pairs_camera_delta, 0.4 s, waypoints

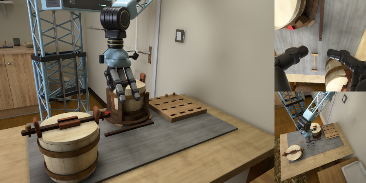R -87 -1 781, -3 94 34, 50 31 -80, 41, tips 0 -39 165, 30 123 159, 0 25 160, -30 124 157. Base. Camera 471, 3 -94 -34

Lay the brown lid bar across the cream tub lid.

position x=-4 y=+150 z=+51 rotation rx=-0.7 ry=+0.1 rz=-0.4 grip=-12 thumb thumb_x=+0 thumb_y=+13 thumb_z=-7 index index_x=+0 index_y=+3 index_z=-3 middle middle_x=+0 middle_y=+0 middle_z=+0 ring ring_x=+0 ring_y=+0 ring_z=+0 | base forward=+0 left=+0 turn_left=+0.0
